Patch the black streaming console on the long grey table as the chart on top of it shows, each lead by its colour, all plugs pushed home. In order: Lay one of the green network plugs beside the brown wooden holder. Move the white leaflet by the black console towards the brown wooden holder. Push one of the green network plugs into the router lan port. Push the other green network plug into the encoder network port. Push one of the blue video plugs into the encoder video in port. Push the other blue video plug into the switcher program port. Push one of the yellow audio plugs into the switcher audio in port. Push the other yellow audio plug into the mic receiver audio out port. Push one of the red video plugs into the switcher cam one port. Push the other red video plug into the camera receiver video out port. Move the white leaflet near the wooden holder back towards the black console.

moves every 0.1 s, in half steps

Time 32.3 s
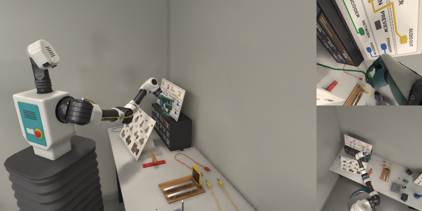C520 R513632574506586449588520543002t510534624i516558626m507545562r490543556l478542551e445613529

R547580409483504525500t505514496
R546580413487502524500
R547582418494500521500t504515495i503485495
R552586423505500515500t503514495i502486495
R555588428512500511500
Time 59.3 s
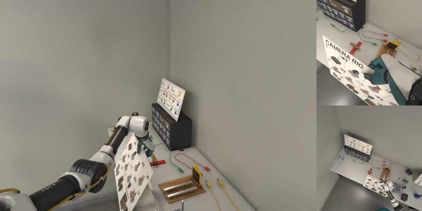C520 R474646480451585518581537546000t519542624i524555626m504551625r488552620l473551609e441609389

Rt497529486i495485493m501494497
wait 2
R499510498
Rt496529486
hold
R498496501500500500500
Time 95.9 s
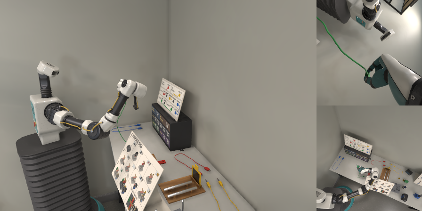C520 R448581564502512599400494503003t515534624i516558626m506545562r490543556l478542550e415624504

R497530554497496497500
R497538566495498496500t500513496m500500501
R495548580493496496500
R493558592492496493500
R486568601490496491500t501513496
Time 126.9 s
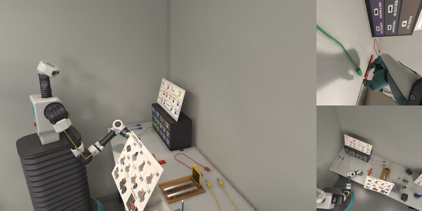C520 R457693558515573433597500522017t515524625i515569626m506544574r490540566l478539560e368695550

R505518504
R510528503501502496500
R510532503
R506528502
R502522501
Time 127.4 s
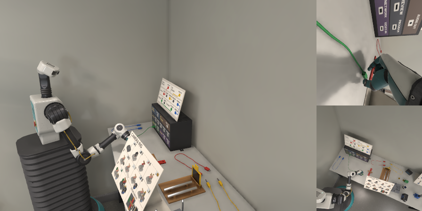C520 R460701559516573434598498521017t515524625i515569626m506544574r490540566l478539560e367696549

R498514499
R497510501
R497504501
hold
hold
Rt501506500i500494500
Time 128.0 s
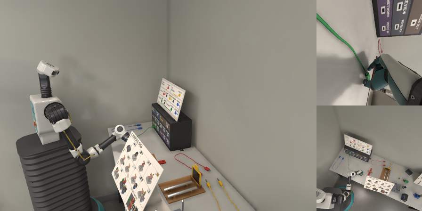C520 R460703559516573434598498522017t514524625i515569626m506544574r490540566l478539560e366696548

hold
Rt501506500i500494500
Rt501506500i500494500
Rt502506500i501494500
Rt502506500i501494500
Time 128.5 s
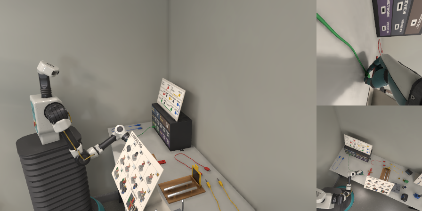C520 R460703559516573434598498522005t514532625i515561626m506544574r490540566l478539560e366696548

Rt501502499
Rt502509497i502490497m500500499r500500499l501500499
Rt502517494i503483493m500500497r500500497l501500497
Rt502522492i504477490
Rm500500497r500500497l501500497
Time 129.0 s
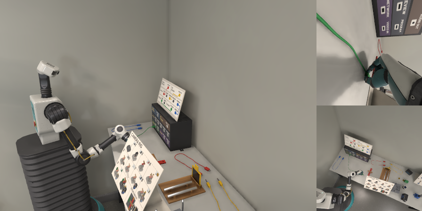C520 R460703559516573434598498522002t514534624i516558626m506544572r490540564l479539557e366696548

Rt503522492m500500497r500500497l501500497
Rm500500497r500500497
Rt505521492m500500497r500500497l500500498
Rm500500497r500500497l500500498
R497494501t506525490i503474488m500500497l500501498
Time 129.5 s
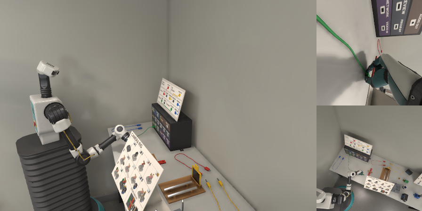C520 R460702558517573434598497521001t513535624i518559626m506544567r490540559l479539554e366696548

R497482501t506526489i503473487m500500497r500501498
R503466505499496502500t505523491i503476489m500500497l500501499
R508456509501490504500t504516495i503484494r500501498l500501499
R516462516499480510500t503512496i502487495m500501498
R527472521497470516500r499501499l500501499
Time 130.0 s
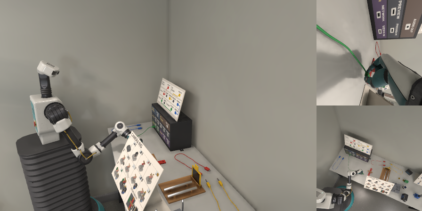C520 R462696560518574435596501529002t515534624i516559626m507544563r491541557l479541552e370695550

R534490530498460520500
R541502536498452520500t502515495i502486495r499502499
R541510541500448519500t503518494i503484494l500501500
R539510542501446517500t503520493i503481493
R536506543501444515500t503523492i504478491
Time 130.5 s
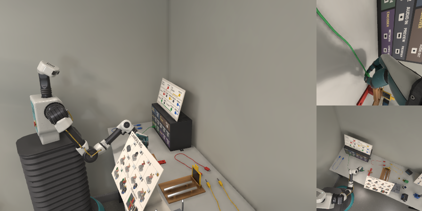C520 R473697570530576443575518564003t515534624i516558626m507545563r490543556l478542551e380691549

R536502545503444511500t504525490i505476489
R534498545503444509500t504527489i505473488
R529494545506444506500
R527490547508444502500
R525484546510446501500i505474487
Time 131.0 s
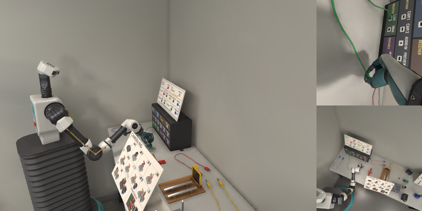C520 R482697582548580465534520592002t515534624i516558626m507545562r490543556l478542551e389685546

R520480547511448497500
R519474546513448494500
R517468545515448492500
R515460543518452491500
R515458539519456487500
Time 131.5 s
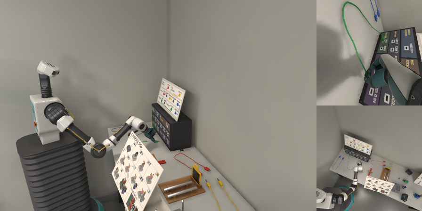C520 R488691595560580498491509599002t515534624i516558625m507545562r490543556l478542551e397679542

R510458535517462487500
R506464527514470488500
R503472518511480493500t503524490i504477490
R501482511508490496500t502516494i503485494
Rt501513496i501488496
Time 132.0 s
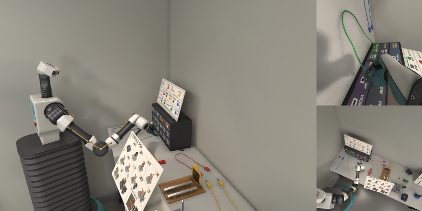C520 R491684602564573521468500595002t515534624i518558626m507545562r490543556l478542551e402674540

hold
Rt502513496
hold
R498500499
R498508499
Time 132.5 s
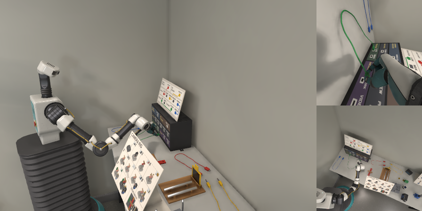C520 R491684602564573522468499595003t515534624i516559626m507545562r490543556l478542551e402674540

R500520500
R502530501502502501500
R506532502
R510528503
R513516506501502498500
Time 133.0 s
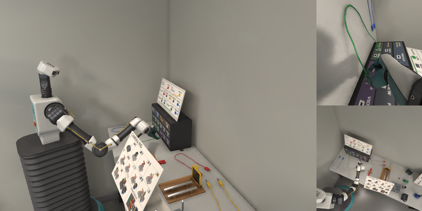C520 R492691602564573522469499595003t515534624i516559626m507545562r490543556l478542551e401675540

R513506506
R513498506
R511496506
R509496505
R506496502
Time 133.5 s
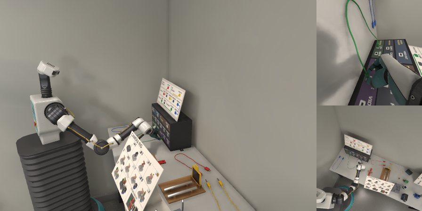C520 R496693604565573522470499595003t515534624i516559626m507545562r490543556l478542551e402674544

R504494501
hold
R497496501
hold
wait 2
R494496500t501512496i503486495
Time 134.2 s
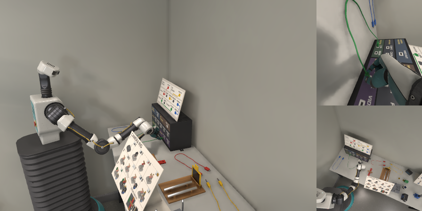C520 R497693604565573521470499595003t515534624i516559626m507545562r490543556l478542551e403673544

R490496499
R490496499
hold
R499496502
R503498505
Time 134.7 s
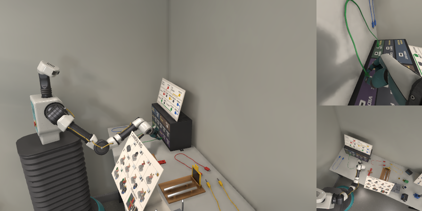C520 R496693604565573521470499595003t514534624i517558626m507545562r490543556l478542551e402674544

R504496506
R505496504
hold
hold
hold
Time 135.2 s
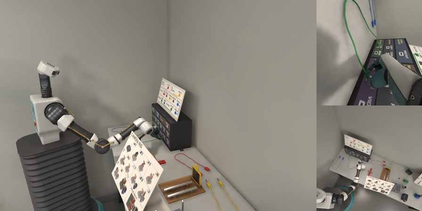C520 R497693604565573522470499595003t514534624i517558626m507545562r490543556l478542551e403673545

hold
hold
R502496501500496500500t503513496i501487495
R506496502500494500500
R508496502500494500500
R508494502500494500500t502516495i502484494
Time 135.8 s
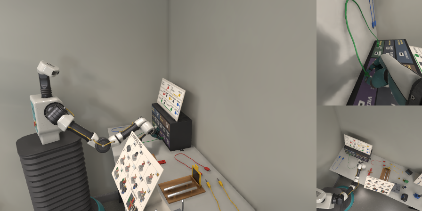C520 R498693605564573524466498594003t515534624i517558625m507545562r490543556l478542551e404671546

R506496502t502519494i502482493
Rt502521493i503480492
Rt502524491i504477490
Rt502526489i504475488
Rt503531486i504469484
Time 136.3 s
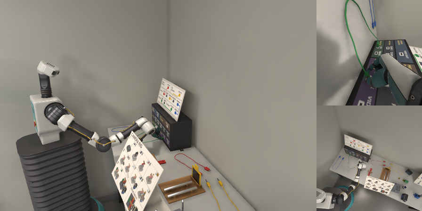C520 R499693605563574525465498594002t516535624i518558626m507545562r490543556l478542551e405670546

Rt504537481i506463478
Rt505538480
R504494501501498498500
R508496502501496498500i508462477
R511494504501496498500
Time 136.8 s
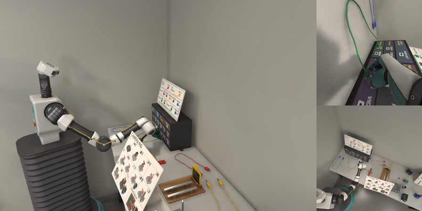C520 R499693605563573526463498593001t516535624i516558625m507545562r490543556l478542551e406670547

R513496506498496499500
R513496506
R515496505501498498500
hold
hold
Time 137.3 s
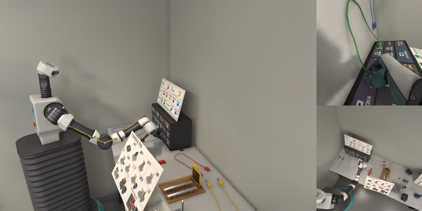C520 R501693606562574528461498592001t517536624i516558625m507545562r490543556l478542551e408667548

Rt502537481
R508496502
hold
R504496501501504498500
R497496501501506498500
R494496500501508498500
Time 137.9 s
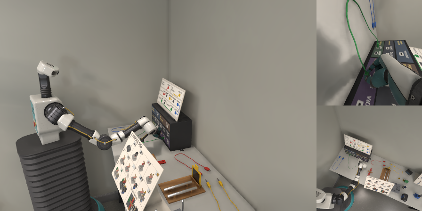C520 R500693606563573526463498593001t516536624i516558625m507545562r490543556l478542551e407668548

R490494499500508500500
R490494499
Rt502531486i507467483
hold
Rt504534483i508465480
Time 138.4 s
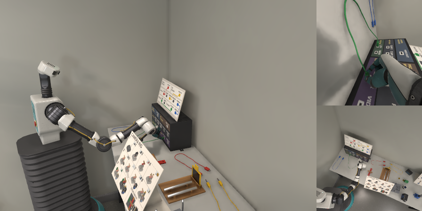C520 R500693605563573524466498594002t514535624i516558626m507545562r490543556l478542551e406670547

R496494501t505538480i508462476
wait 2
Ri508462477
Rt504533485i507467482
Rt501515495i502485494
Rt500499500i500501500
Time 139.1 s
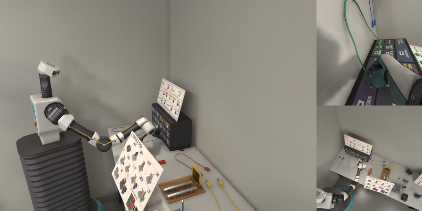C520 R500693605563573524466498594003t514534624i516559626m507545562r490543556l478542551e406670547

Rt500498500i500503500
Rt500496500i500504500
Rt501487499i500513499m500499504r500499504l501498502
Rt501488500l500499503
Rt501493500i500507500m500499508r500498507l501498505
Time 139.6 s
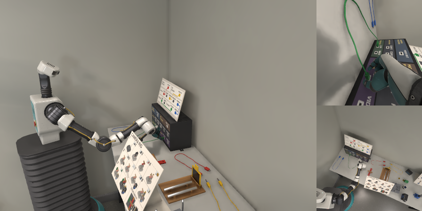C520 R500693605563573524466498594021t514522624i516572625m507544566r490542560l478541553e406670547

Ri499501500m500499507l500499504
Rm500500506r500501503
Rr500500502l500500502
R492490498r500500502
R486482498m500500501l501500502
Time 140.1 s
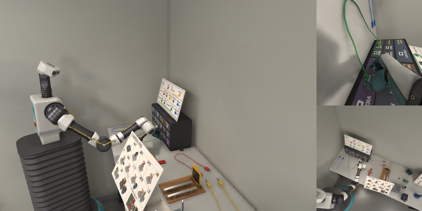C520 R499692605563573524466498594021t515521624i515572625m507543573r490541565l478540558e405670547

R476470503r500499501
R465462512501498498500
R450458530501494496500l500499501
R440460550501490496500
R438464562503490497500
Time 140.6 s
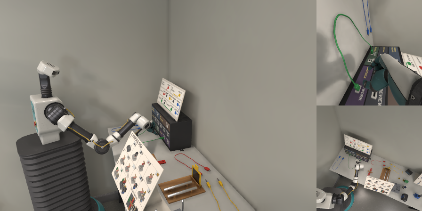C520 R490684611564572527463498593021t515521624i515572625m507543574r490540566l478539560e402674547

R443470564506490496500
R456476551505492497500
R470484534503494499500
R484488516
R492494506
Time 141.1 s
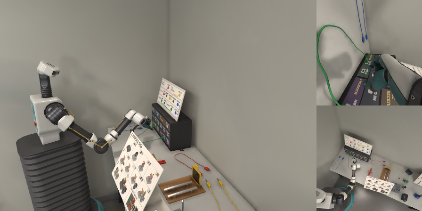C520 R480679622564570533457496590021t515521624i515572625m507543574r490540566l478539560e398677553

hold
hold
hold
B498501507
B492504522
R496494501501500498500 B485507540
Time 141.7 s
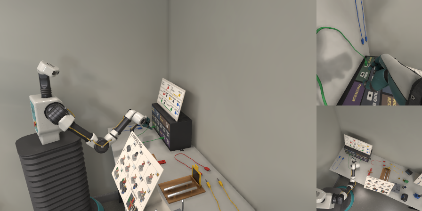C520 R477680628562570536454496588021t515521624i515572625m507543574r490540566l478539560e397677555

B479510555
B476511564
B475511567
B476510563
B479509554
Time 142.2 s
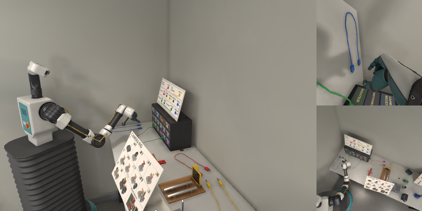C520 R447679660553569549435496576021t515521624i515572625m507543574r490540566l478539560e387677571

B485507539
B492504521
hold
hold
hold
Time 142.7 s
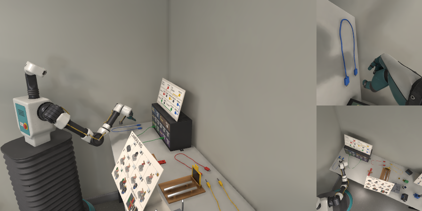C520 R440680667550569551431496573021t515521624i515572625m507543574r490540566l478539560e383677576

hold
hold
hold
Rt500495501i500507502
R500498500t500484502i500518502
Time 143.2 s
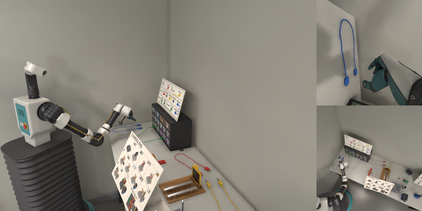C520 R439679667550569551431496573027t515518625i515577626m507543574r490540566l478539560e382677576

Rt500474500i500527499
Rt501473498i501524497
Ri501515497
Rt500491498
hold
hold
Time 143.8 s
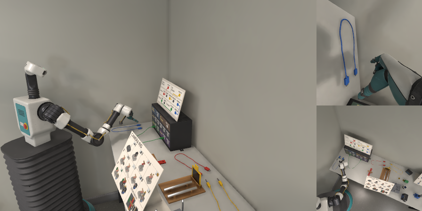C520 R440679667550569551431496573072t515488623i515606624m507543574r490540566l478539560e383677576

R500500500500502500500t500508502i500493502
R503502502499506502500t500512502i500489502
R508508506499512502500t500513501i500487501
R514512508498516503500t500510498i500489495
R519518509498520503500t500509493i500490490
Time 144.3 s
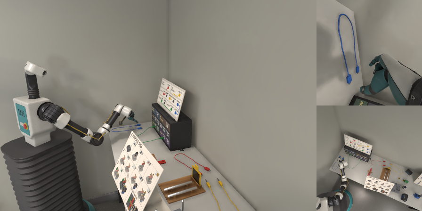C520 R443682667553571546438496578046t515504624i516587623m507543574r490540566l478539560e381678577

R520520510498524503500t500511485i500488483
R517522510498524503500t501510485i501490487
R517520510497524500500t501511489i501491493
R516518509497522500500t499503498i500499499
R513520509497522500500t500511497i501490497m500500498r500501498l501501498
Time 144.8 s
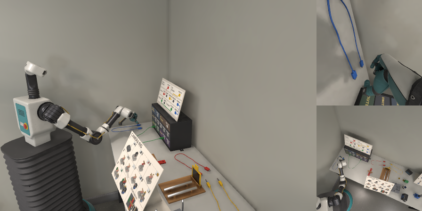C520 R448689670559573533455496589025t516518608i516574608m507543574r490540566l478539560e377678583

R511518508497522500500t500504498i500496499m499500500r500501500l501500499
R509518509497520498500t502511496i502490497m500500498r500500498l500500498
R506516509497520498500t501497500i500501501m500500501r500500501l500500501
R505516511497518498500t500497501i499504502
R503512510498516499500i499506502
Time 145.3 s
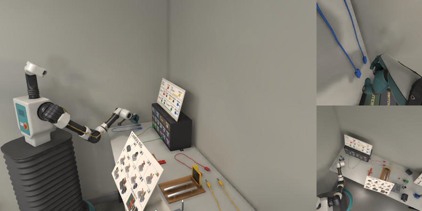C520 R451694672564574520471499596019t517523606i517570608m506543574r490540566l479539559e373678588

R501510508500512497500r500500501
R498506506500508497500t500499500
R498502503500506497500
hold
hold
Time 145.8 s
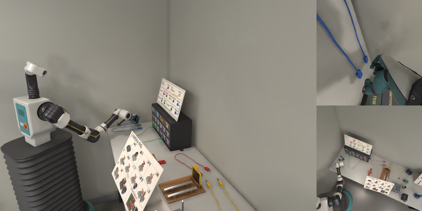C520 R451696673566573516477500597021t516522606i517572608m506543574r490540566l479539560e371678590

hold
R497506498500498500500
R496518495
R496528492502496501500
R496530492
R496528495
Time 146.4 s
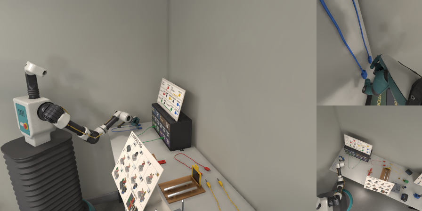C520 R451701672566573518475499597021t516522606i517572608m506543574r490540566l479539560e370679588

R497522498
R497514500
R497508500
R497502500
hold
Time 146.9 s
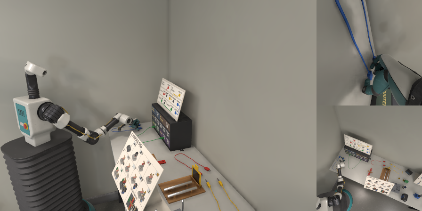C520 R451706672566573518475499597021t516522606i517572608m506543574r490540566l479539560e370680587

hold
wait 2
Rt501505500i501495500
hold
Ri500495500
Rt500502500i500495500
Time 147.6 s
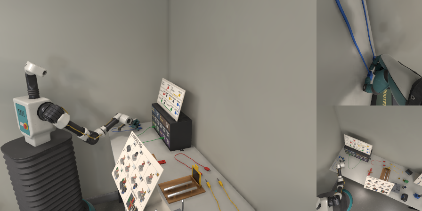C520 R451706672566573518475499597013t517526606i517566608m506543574r490540566l479539560e370680587

Ri500495500
Rt500502500i500495500
Rt501503500i501495500
Rt501504500i501495500
Rt500500499i500499499
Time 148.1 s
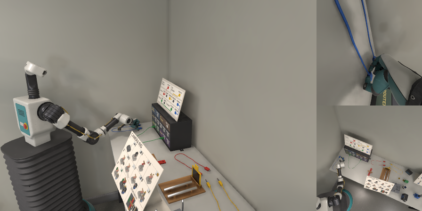C520 R451706672566573518475499597008t518529607i518561609m506543574r490540566l479539560e370680587

Rt500504498i501496497m500500499r500500499l500500499
Rt501509496i502492495m500500497r500500497l500500497
Rt501511495i502489494l501500497
Rm500500497r500500497
Rt501511494i502487493m500500497r500500497l501501498
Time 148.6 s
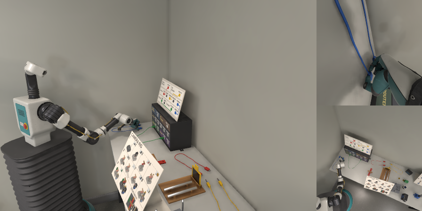C520 R451706672566573518475499597007t518530607i518562608m506543570r490540563l479539556e370680587

Rt501510495i502487494m500500497l501501498
Rt501511494i502486493m500500497r500500497l500500498
Rm500500497l500500498
R497496500t501513493i503484491m500500497r500501497l500500498
R497484500t501517491i504481488m500500497l500501498
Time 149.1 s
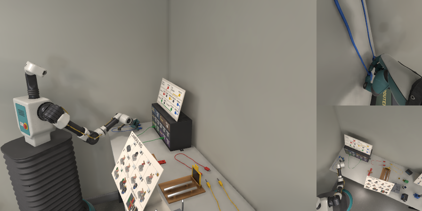C520 R451705672566573518475499597007t518530607i520561609m506543565r490541558l479540553e370680587

R498470499500498500500t501518490m500501498r500501498l500501498
R500454493503496500500t501517491i501482489m500501498r500501498
R501446486504492501500t501513493i501486492l500501499
R501452476506488502500t501509495i501489494m500501498l500501499
R498460472509482501500m500501499r499501499
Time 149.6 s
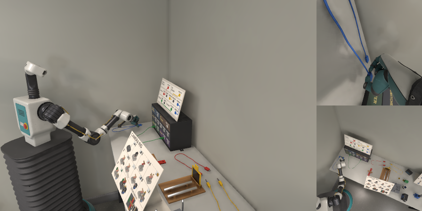C520 R451695669563573524469496595008t518530608i518561609m506545562r490542556l478542551e373680584

R495470466510476503500t500510494i502488494
R487474463512470501500t500512493i503486492m500500501
R479472465510468500500t500514492i503485491r500501500
R471472469511466498500t501516491i504483490
R466472472511468498500t501518490i504482489
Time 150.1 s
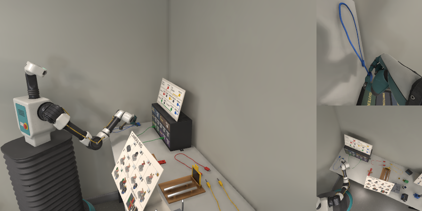C520 R447689661554570547445487582008t518530608i518561609m506545563r490543556l478542551e381681569

R466474475508470499500t501520488i504480487
R471478482506478499500
R479484487503486500500
R488492493502492501500t501518490i503482489
Rt500513493i501486492m500500499r500500499
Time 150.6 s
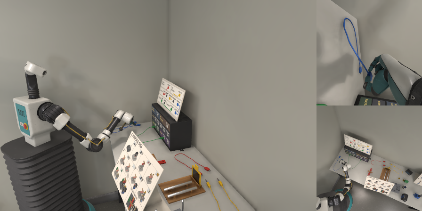C520 R441685658547568557434485573008t518530608i518561609m506545563r490543556l478542551e385680560

Rt500509495i501489494
hold
R497496500 B500500499
Rm500500501 B504498490
B510494474
B516490456
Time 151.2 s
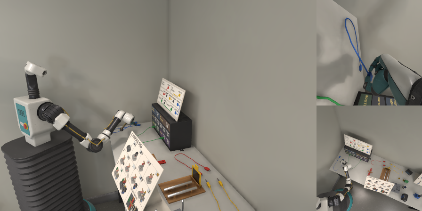C520 R445685654549567555436485575008t518530608i518561609m506545563r490543555l478542550e387680558

B520487443
B523485435
B523484435
B521486441
B516489453
